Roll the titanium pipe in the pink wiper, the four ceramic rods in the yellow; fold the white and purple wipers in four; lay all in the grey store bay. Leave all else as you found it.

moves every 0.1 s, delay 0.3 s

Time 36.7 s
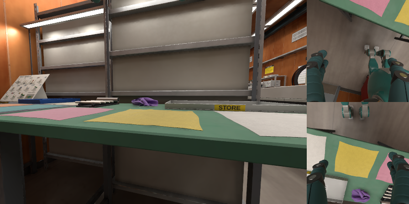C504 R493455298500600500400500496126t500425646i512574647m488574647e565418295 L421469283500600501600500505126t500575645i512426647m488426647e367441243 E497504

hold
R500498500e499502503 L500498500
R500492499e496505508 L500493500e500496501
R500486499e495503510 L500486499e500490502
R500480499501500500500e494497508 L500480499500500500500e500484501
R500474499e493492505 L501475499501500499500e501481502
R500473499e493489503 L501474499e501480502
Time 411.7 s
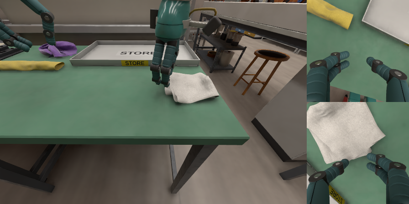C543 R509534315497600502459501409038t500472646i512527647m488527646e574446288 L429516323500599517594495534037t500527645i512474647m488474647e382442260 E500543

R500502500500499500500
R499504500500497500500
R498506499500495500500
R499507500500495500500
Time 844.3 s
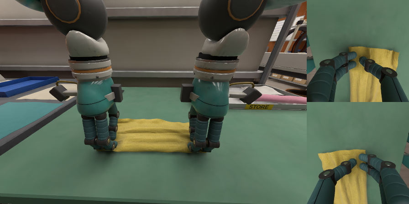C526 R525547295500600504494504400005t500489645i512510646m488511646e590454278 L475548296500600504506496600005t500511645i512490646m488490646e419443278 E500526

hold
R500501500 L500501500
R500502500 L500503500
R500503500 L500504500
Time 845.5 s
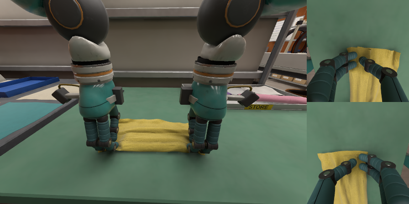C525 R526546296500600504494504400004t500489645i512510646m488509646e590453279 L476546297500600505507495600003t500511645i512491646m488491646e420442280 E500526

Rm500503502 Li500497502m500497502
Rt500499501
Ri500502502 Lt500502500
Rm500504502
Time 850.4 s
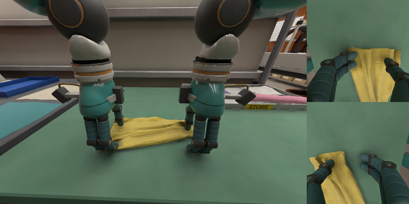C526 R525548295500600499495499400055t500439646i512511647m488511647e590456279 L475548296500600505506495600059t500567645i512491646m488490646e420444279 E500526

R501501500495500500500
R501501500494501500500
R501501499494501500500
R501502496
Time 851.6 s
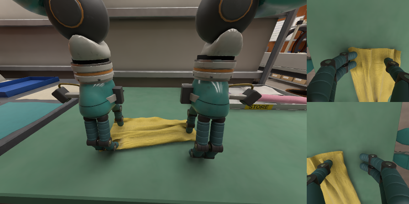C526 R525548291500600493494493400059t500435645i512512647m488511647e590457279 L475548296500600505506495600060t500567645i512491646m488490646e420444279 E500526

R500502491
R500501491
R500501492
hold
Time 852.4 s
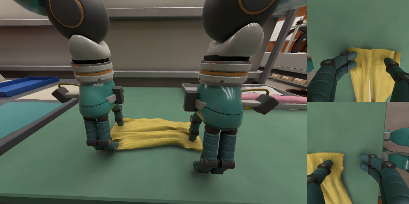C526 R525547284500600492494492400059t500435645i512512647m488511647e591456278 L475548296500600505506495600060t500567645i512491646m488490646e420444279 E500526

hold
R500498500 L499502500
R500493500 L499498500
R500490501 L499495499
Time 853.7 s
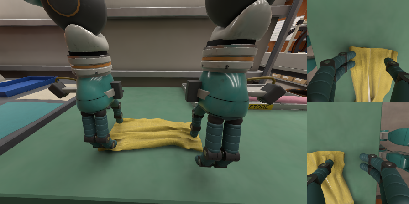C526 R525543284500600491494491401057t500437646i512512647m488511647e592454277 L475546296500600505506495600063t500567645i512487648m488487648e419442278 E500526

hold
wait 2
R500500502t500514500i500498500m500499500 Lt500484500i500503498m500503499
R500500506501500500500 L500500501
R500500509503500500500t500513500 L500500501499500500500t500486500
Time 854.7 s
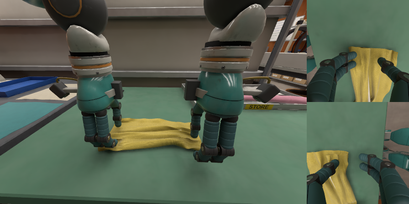C526 R525543287500600494494494400042t500451646i512510647m488510647e592454278 L475546296500600504506496600045t500551646i512490646m488489647e419443278 E500526

R500501512503500500500t500505500 L500500501t500495500
R500502512t500505500e496499501 L500500501t500495500
R500503512t500505500 L500500501499499500500t500495500
R500502510t500505500 L500500501t500495500
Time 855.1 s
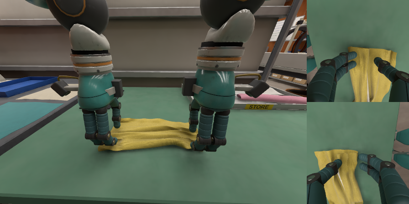C526 R525543293500600499494499400035t500458646i512510647m488510647e591454278 L475546297500600502506498600036t500543646i512490647m488490647e418443278 E500526

R500503506t500505500 L500501501499500500500t500495500
R500501503t500505500 Lt500495500
Rt500505500 L500500500t500495500
R500500500t500506500 Lt500495500
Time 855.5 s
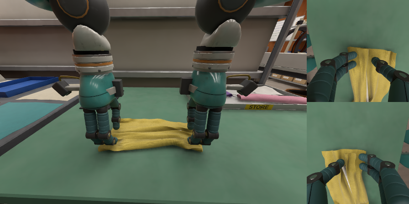C526 R525545297500600500494500400030t500463646i512510647m488510647e590455278 L475546298500600501505499600031t500538646i512490647m488490647e419444278 E500526

Rt500506500 Lt500495500
Rt500506500 L500500500t500495500
Rt500506500 Lt500495500
Rt500506500 Lt500495500
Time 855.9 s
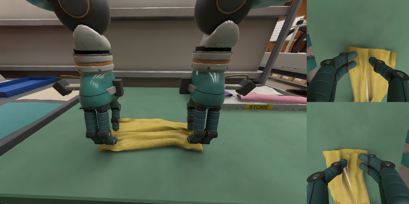C526 R525545297500600500494500400023t500470646i512510647m488510647e590455278 L475546298500600500505500600024t500531646i512490647m488490647e418444278 E500526

Rt500506500 Lt500495500
Rt500506500 Lt500494500
Rt500506500 Lt500494500
Rt500506500 Lt500494500
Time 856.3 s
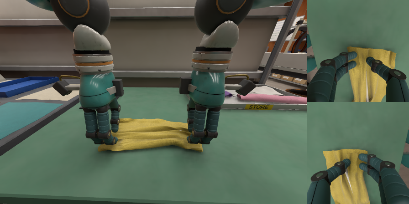C526 R525545297500600500494500400017t500476646i512510647m488510647e590455278 L475546298500600500505500600019t500526646i512490647m488490647e418444278 E500526

Rt500506500 Lt500494500
Rt500506500 Lt500494500
Rt500503499i500498499m500498499 Lt500494500
Rt500506497i500495498m500495498 Lt500495500
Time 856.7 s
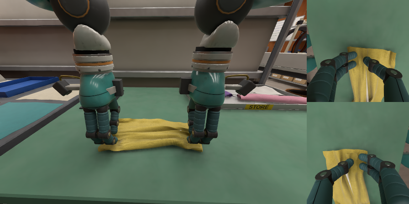C526 R525545297500600500494500400010t500483646i512510647m488510647e590455278 L475546298500600500505500600012t500519646i512490647m488490647e418444278 E500526

Rt500502500i500500499m500501500 Lt500496499i500504499m500504499
Ri500502501m500502501 Lt500498500i500500499m500501500
Ri500503501 Li500499500
Li500498500
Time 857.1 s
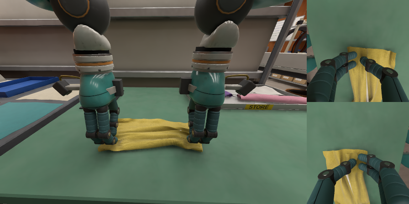C526 R525545297500600500494500400001t500489644i512507646m488507646e590455278 L475546298500600500505500600005t500512646i512490647m488490647e418444278 E500526

R500499500 Lm500499500
hold
hold
hold
R500504500 L500502499
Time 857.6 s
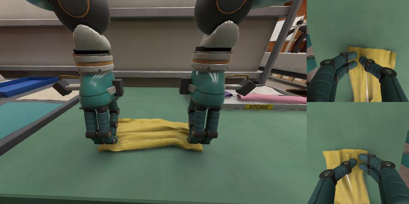C526 R525544297500600500494500400004t500489646i512510647m488510647e590455278 L475546298500600500505500600004t500511646i512490646m488491647e418444278 E500526

R500507500 L500504499
R500508500 L500506499
R499507500 L500505499500501501500
L500503499
R500501500 L500501500500500500500
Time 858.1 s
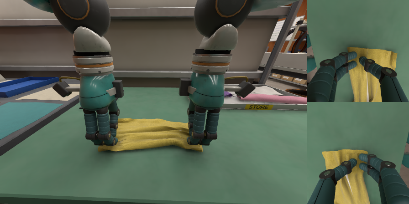C526 R525546297500600500494500400004t500489646i512510647m488510647e590456279 L475547297500600500505500600004t500511646i512490646m488490646e419444279 E500526

L500500500
hold
hold
hold
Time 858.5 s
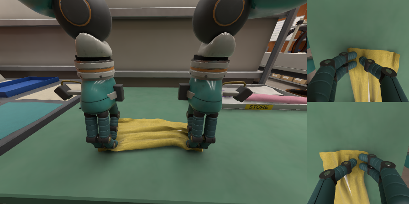C526 R525548297500600500494500400004t500489646i512510647m488510647e590457279 L475548297499600500506500600004t500511646i512490646m488490646e419445279 E500526

hold
L500499500
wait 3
R500502500 L500502500
R500505500 L500504500
R500507500 L500507500
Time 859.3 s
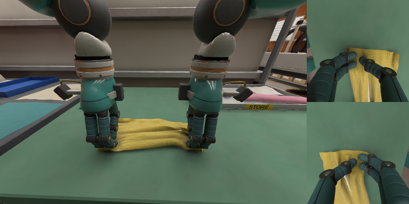C526 R525548297500600500494500400004t500489646i512510647m488510647e590457279 L475548297500600500506500600004t500511646i512490646m488490646e419445279 E500526

R500508500 L500508500
R501508499500500500500 L499509500i500500501
R501508499
R501508500499500500500t500498501 L499508500t500502501m500499501
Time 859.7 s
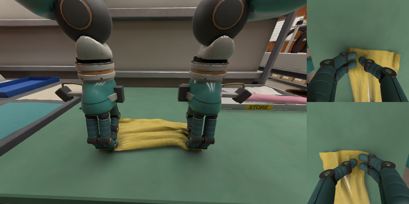C526 R525549298500600500494500400002t500490645i512510646m488510647e589458279 L475549297500600501506499600002t500510645i512490646m488491646e419446279 E500526

L499507500
Rt500497501i500501501 Li500498502
Lt500502501m500498501
L499507500
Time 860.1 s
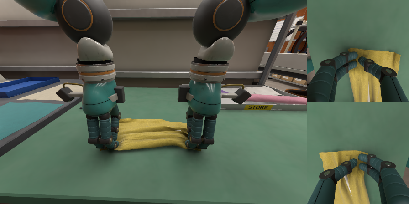C525 R526547298500600501494501400002t500490645i512509646m488509646e590456279 L476547299500600501506499600001t500510645i512492646m488491646e420444281 E500526

R501507500t500497502 Lt500503501i500497502
Ri500502502m500502501 Lt500503502
Lt500518501
Rt500496502
Lt500519501
Rt500496502m500502501 Lm500497502
Ri500503502
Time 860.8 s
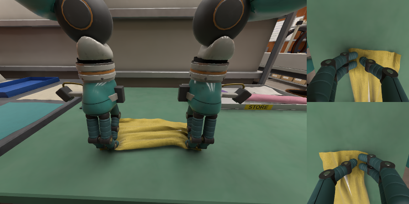C525 R526546298500600501494501400002t500490645i512509646m488509646e590456279 L476547298500600501506499600006t500515645i512492646m488492646e420443281 E500526

Rt500496503
hold
Rt500495503
Rm500502501
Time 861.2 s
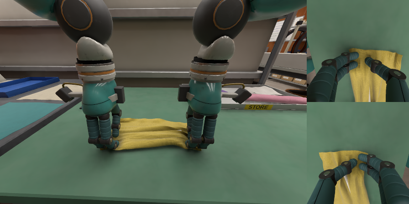C525 R526546298500600501494501400002t500490645i512509646m488509646e590455280 L476547298500600501506499600014t500524644i512494645m488493646e420443281 E500526

Ri500504501
hold
Rt500494502
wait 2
Rt500483500
hold
Rt500482501
Rt500488501
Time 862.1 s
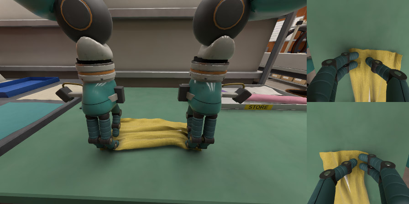C525 R526546298500600501494501400003t500490645i512510646m488510647e590455279 L476547298500600501507499600015t500525644i512494645m488493646e420443281 E500526

hold
hold
hold
hold
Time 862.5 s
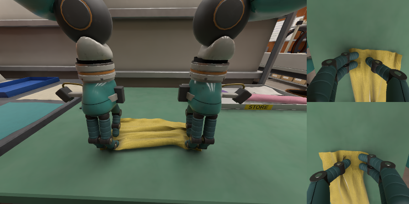C525 R526546298500600501494501400017t500475645i512509646m488509646e590456279 L476547298500600501507499600015t500525644i512494645m488493646e420443281 E500526

hold
Rt500478501
hold
hold
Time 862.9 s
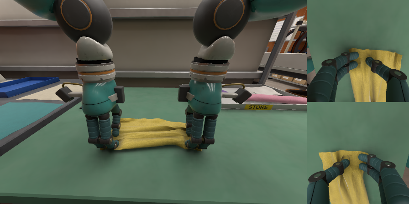C525 R526546298500600501494501400019t500473645i512509646m488509646e590455279 L476547298500600501507499600015t500525644i512494645m488493646e420443281 E500526

hold
hold
hold
hold
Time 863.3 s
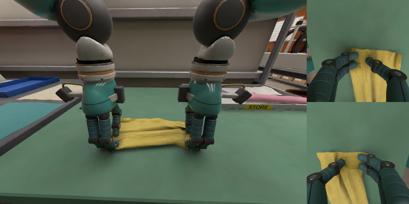C525 R525546298500600501494501400027t500463645i512507645m488507646e590456279 L476547298500600501506499600015t500525644i512494645m488493646e420443281 E500526

hold
hold
hold
L499499501
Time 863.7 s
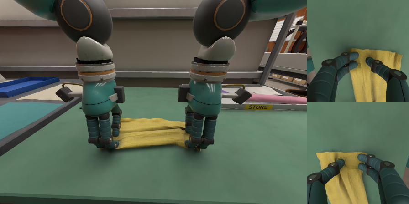C525 R525546298500600501494501400028t500463645i512507645m488507646e590456279 L476547298500600501506499600015t500525644i512494645m488493646e420443281 E500526

L499497501
L500495501
L500492501
hold
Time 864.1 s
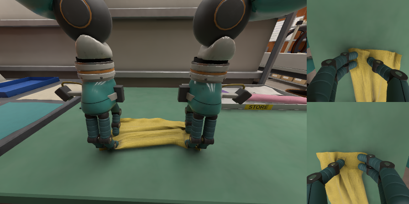C525 R525546298500600501494501400028t500462645i512507645m488507646e590455279 L475546298500600501506499600022t500529645i512491647m488490647e420443281 E500526

L500499500
hold
R500500501500500500500 L500500501
hold
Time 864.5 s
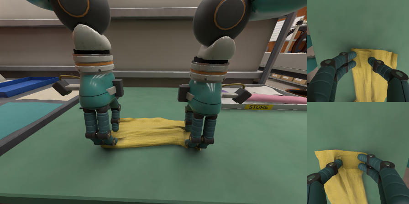C526 R525549298500600501495501400033t500457646i512508645m488507646e590458279 L475546297500600501506499600024t500530646i512489648m488489648e419444279 E500526

hold
R500502499
hold
hold
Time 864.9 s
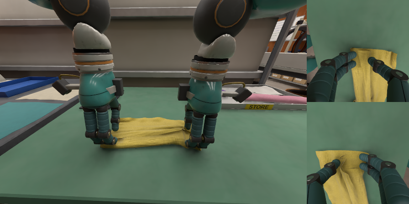C526 R525548298500600502495502400042t500452646i512511647m488511647e590457279 L475545297500600501506499600024t500530646i512489648m488489648e418444278 E500526

hold
hold
L501502496t500498500i500501499m500501499
L502503494t500490500
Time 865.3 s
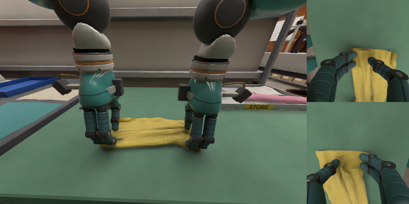C526 R525548298500600501495501400042t500452646i512511647m488511647e590457279 L475545297500600501506499600024t500530646i512489648m488489648e418444278 E500526

L501502496t500488500
Lt500488500
Lt500491500
Lt500494498i500505498m500505498
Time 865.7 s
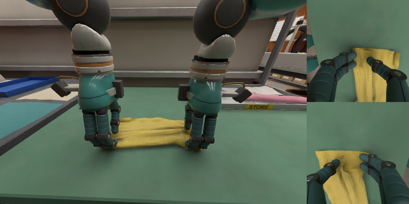C526 R525548298500600501495501400042t500452646i512511647m488511647e590457279 L475546296500600501506499600018t500525646i512490647m488490647e419444278 E500526

Lt500497500i500499500m500499500
Lt500495498i500503499m500503499
Lt500489496i500507497m500507497
Lt500499500i500499500m500499500
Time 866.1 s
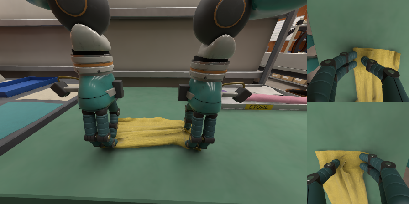C526 R525548298500600501495501400042t500452646i512511647m488511647e590457279 L475546296500600501506499600005t500514645i512492646m488492646e419444278 E500526

Lt500496499i500503499m500502499
Lt500504503i500494502m500494502
hold
hold
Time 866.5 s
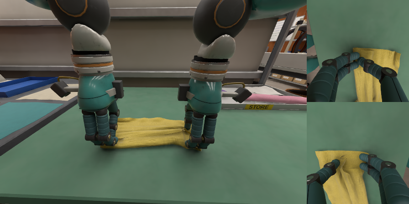C526 R525548298500600501495501400042t500452646i512511647m488511647e590457279 L475546296500600500506500600000t500509643i512494645m488495645e419444278 E500526

L501503501i500498501
L502505502
L502505502
L501504502500500499500
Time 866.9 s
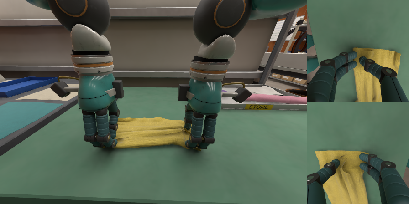C526 R525548298500600501495501400042t500452646i512511647m488511647e590458279 L475546296500600500506500600004t500511645i512490646m488490646e419444278 E500526

L500503501
hold
hold
hold
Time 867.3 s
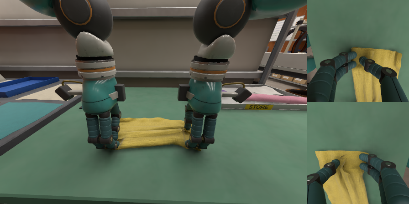C526 R525548298500600501495501400042t500452646i512511647m488511647e590458279 L476548297500600500506500600004t500511646i512490647m488490646e419445279 E500526

L500501500
L500503500
L500506500
L500507500
L500508500
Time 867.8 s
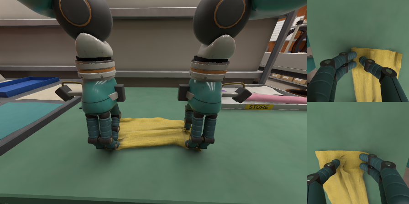C526 R525548298500600501495501400042t500452646i512511647m488511647e590458279 L476548297500600500506500600004t500511646i512489647m488490646e419445279 E500526

hold
hold
Lt500502501
L499507499m500499501
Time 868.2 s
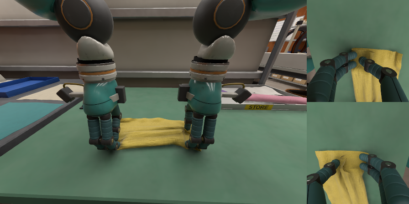C526 R525548298500600501495501400042t500452646i512511647m488511647e590458279 L476549297500600501506499600003t500510645i512490646m488490646e420446280 E500526

Li500499501
Lt500503501
hold
hold
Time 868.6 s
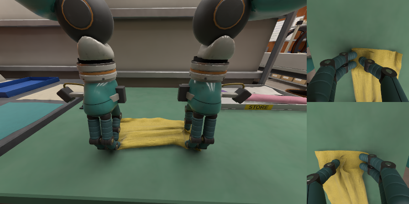C525 R525546298500600501494501400042t500451646i512511647m488510647e590455279 L477547298500600501506499600003t500510645i512490646m488490646e420444281 E500526

Lt500518501
hold
Lt500520501
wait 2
Lt500506501
hold
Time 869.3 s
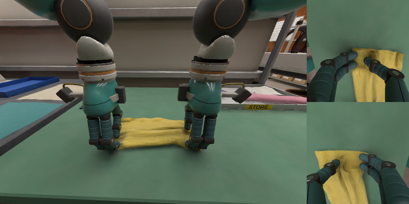C525 R525546298500600501494501400042t500451646i512511647m488510647e590455279 L477547298501600501506499600014t500523644i512492646m488492646e420444281 E500526

hold
hold
hold
hold
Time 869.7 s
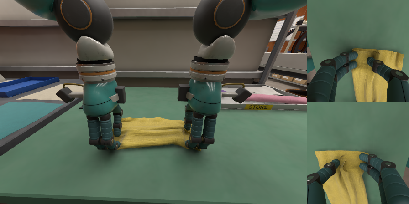C525 R525546298500600501494501400042t500451646i512511647m488510647e590455279 L477547298501600501506499600019t500528644i512492646m488492646e420444281 E500526

hold
hold
hold
hold
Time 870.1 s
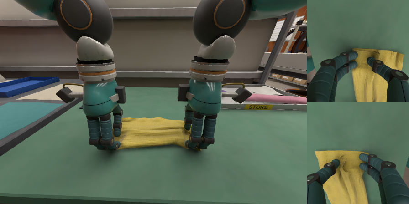C525 R525546298500600501494501400042t500451646i512511647m488510647e590455279 L477547298501600501506499600019t500528644i512492646m488492646e420444281 E500526

Lt500516501
Lt500523501
hold
hold
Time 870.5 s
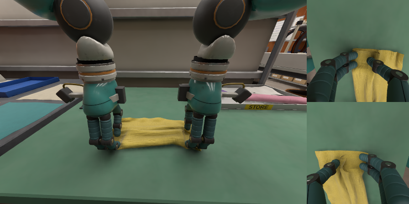C526 R525548298500600501495501400042t500451646i512511647m488510647e590458279 L476549297501600501506499600019t500528644i512492646m488492646e419446280 E500526

hold
hold
hold
hold
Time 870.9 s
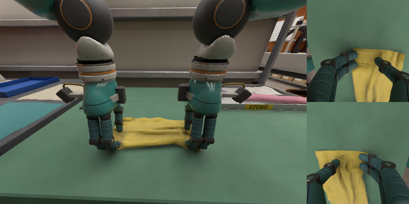C526 R525548298500600501495501400042t500451646i512511647m488510647e590458279 L476549297501600501506499600037t500546645i512492645m488492646e419446280 E500526

hold
Lt500510501
hold
Lt500510501
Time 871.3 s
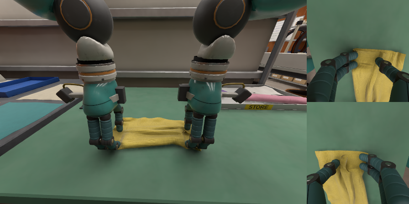C526 R525548298500600501495501400042t500451646i512511647m488510647e590458279 L476549297501600501506499600037t500547645i512492645m488492645e419446280 E500526

L499506500t500510500
Lt500511500
Lt500511500
Lt500511500
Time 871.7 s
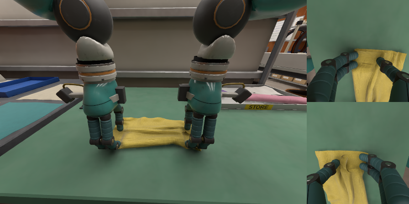C525 R525546298500600501494501400042t500451646i512511647m488510647e590455279 L477547298501600502506498600041t500551647i512493645m488493645e420443281 E500526

Lt500511499
Lt500510499
Lt500509499
Lt500507499
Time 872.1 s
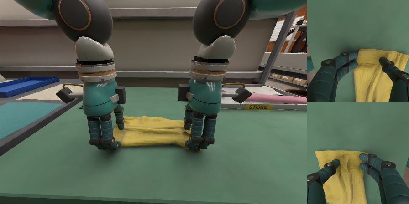C526 R525548298500600501495501400042t500451646i512511647m488510647e590458279 L476549297501600502506498600049t500558647i512492646m488493646e420446280 E500526

hold
hold
Li500497502
hold
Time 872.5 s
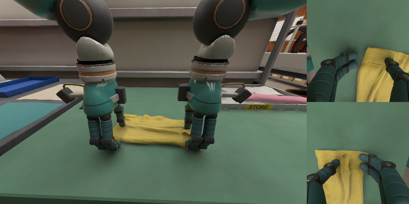C526 R525548298500600501495501400042t500451646i512511647m488510647e590458279 L476549297501600501506499600061t500570646i512492646m488492646e420446280 E500526

hold
R500499500 L499503501
R500497501 L499502502
R500494502 L499500504
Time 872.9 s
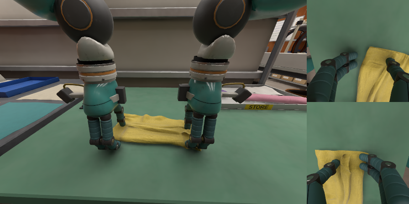C526 R525548298500600501495501400042t500451646i512511647m488511647e590458279 L476549297501600501506499600062t500571646i512492646m488492646e420446280 E500526

R500492502 L499499506i500498501
R500492502 L499496506
R500492502 L500493505
R500493502 L500492503
